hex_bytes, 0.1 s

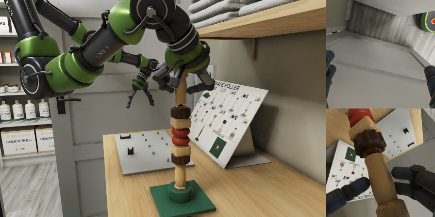R 43 82 564, -5 71 71, -96 -24 17, 27, tips 0 -22 129, 12 22 130, -12 22 130. L -134 271 1324, 0 100 0, -89 0 -46, 126, tips 0 75 145, 12 -74 147, -12 -74 147. Base. Camera 378, 0 22 98, 100 1 0

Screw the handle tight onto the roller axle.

7FD805801800800800C8D8008008008008008008008008007FB800801800800800000800800800800800800800800800800800800
